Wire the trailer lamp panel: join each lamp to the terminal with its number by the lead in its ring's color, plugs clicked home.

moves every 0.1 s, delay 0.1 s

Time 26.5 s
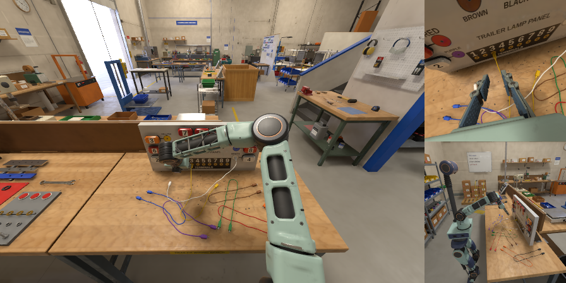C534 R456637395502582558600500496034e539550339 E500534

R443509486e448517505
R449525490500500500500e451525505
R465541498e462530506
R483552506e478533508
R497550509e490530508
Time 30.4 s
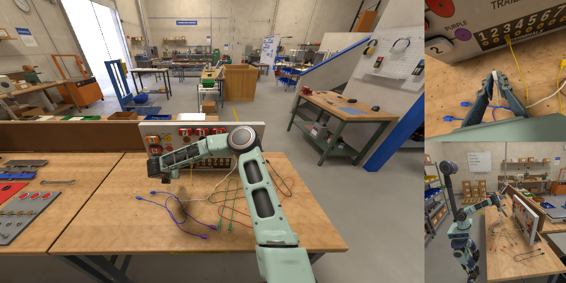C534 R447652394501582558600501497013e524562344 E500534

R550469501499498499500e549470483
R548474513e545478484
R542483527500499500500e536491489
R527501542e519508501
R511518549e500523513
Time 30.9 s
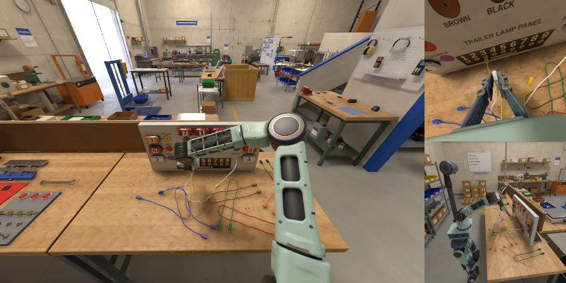C534 R473639405499582557600500500013e550551338 E500534

R502535544e491532518
R500545532e490534517
R500540517e493527512
R499529506e495519508
R499516501
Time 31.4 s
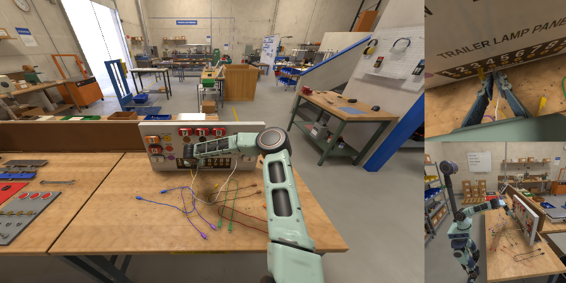C534 R474657419500582557600500500013e546564344 E500534

hold
hold
hold
hold
R499502504
R499503509
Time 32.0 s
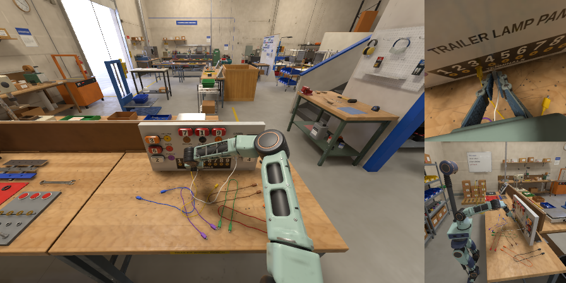C534 R473660420500582558600500500013e546567345 E500534

R499502510501500500500
R500500509
R500499507
R500499510
R500500512
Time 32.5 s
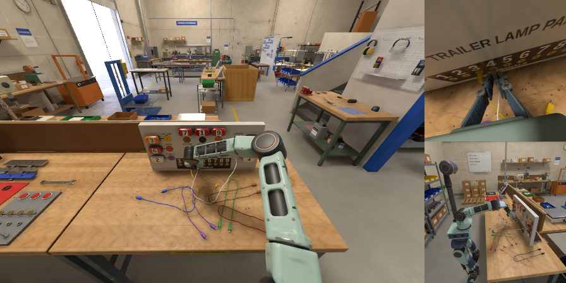C534 R473660424500582558600500500013e544568346 E500534

R500501515
R500502515
R500502514
R500502514
hold
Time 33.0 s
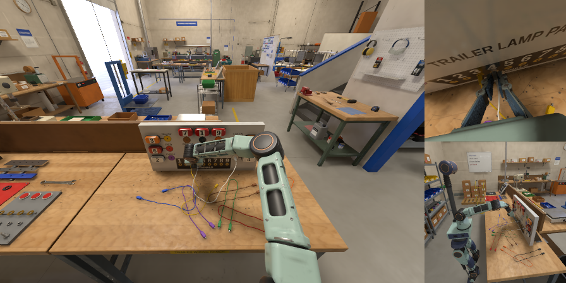C534 R473660427500582557600500500013e543569347 E500534

hold
R501502509
R501502505
R501502502
R501502500
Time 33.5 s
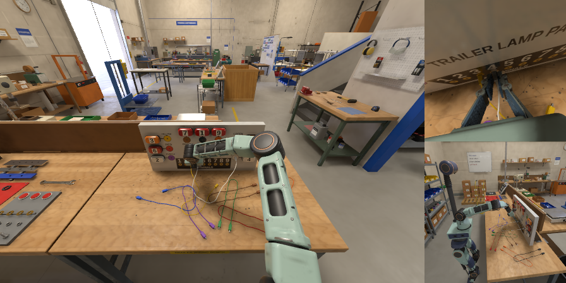C534 R473660425500582557600500500013e543569346 E500534

R500502500
hold
hold
R501501500500500500521
hold
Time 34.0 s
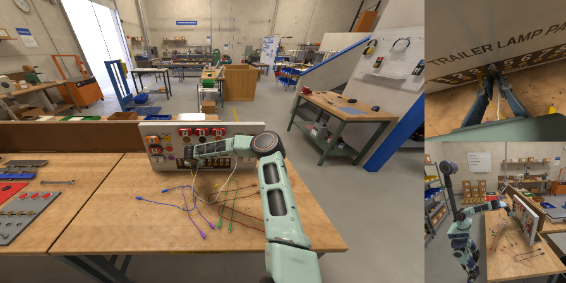C534 R473660425500581559600500500014e543568346 E500534

R500501500
hold
hold
hold
R499494494499499500500e504496498
R497483484499496500500e510489495
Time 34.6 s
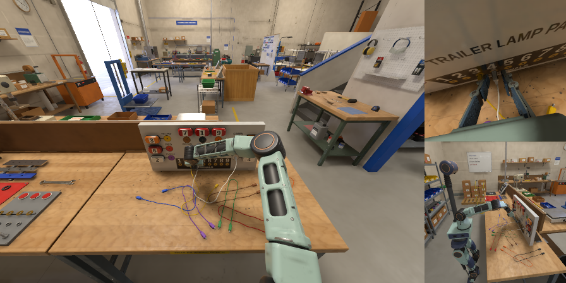C534 R473661425500581559600500500034e544568346 E500534

R492473477499488500500
R484471475498476500500
R478473477497468499500e525485488
R476476481497464499500e524495492
R475481485497464499500e520506497
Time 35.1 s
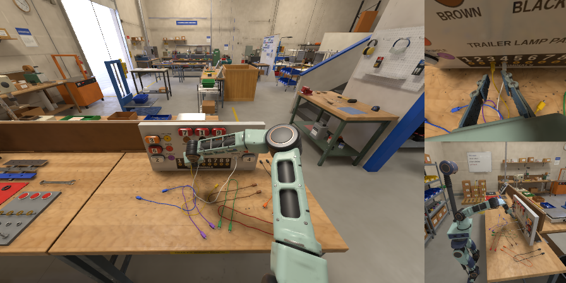C534 R467647414482583554595500532034e553559341 E500534

R475486485497464499500e515516502
R475493485497464499500e510526506
R476498485498464499500e503532510
R476504485498464498500e495535512
R476510484499464498500e485537514
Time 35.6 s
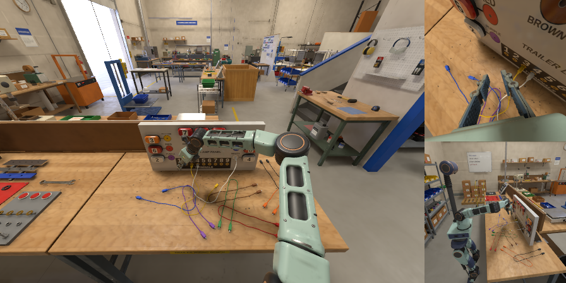C534 R454641405456585528554500584034e560569343 E500534

R476516484499464498500
R477521484500464498500
R477527484500465498500
R476534484500467498500
R479535487501475498500e463528505
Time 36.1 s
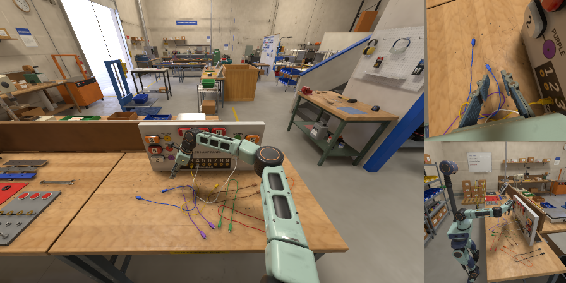C534 R441650396452588494489501599034e546587349 E500534

R485530492501486499500
R493520496501495500500
R498508499501499500500
R500501500
hold
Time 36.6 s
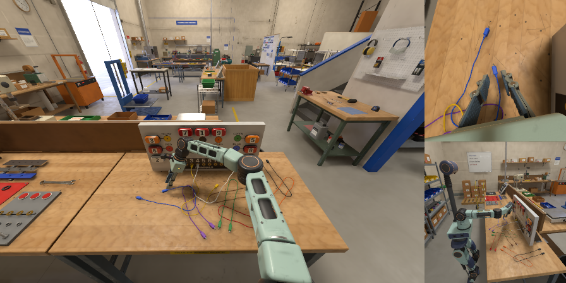C534 R434664392456588483465501594034e534597350 E500534

hold
hold
R497506499
R493513497
R490517496501501500500
